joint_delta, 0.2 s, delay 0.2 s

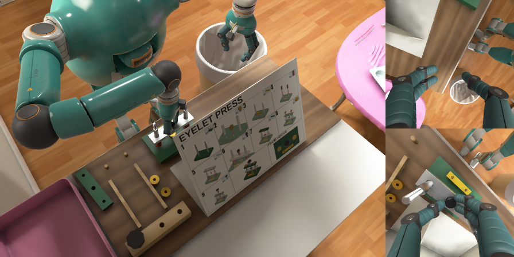R joints 126 54 -79 116 104 -86 -47, 416 -51 112, -3 1 -100, -71 70 3, 17, tips 0 -17 145, 12 16 147, -12 17 147. L joints 142 92 -84 129 -61 94 -90, 374 232 214, 0 0 -100, -93 -37 0, 46, tips 0 32 145, 12 -31 146, -12 -31 146. Torso joints 346. Base. Camera 834 -287 900, -40 31 -86, 60 80 1

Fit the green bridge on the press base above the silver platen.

R547526541481565444402511t500495500i500505500m500505500 L500500500500500500501501t500499500i500500500m500500500 B500500500
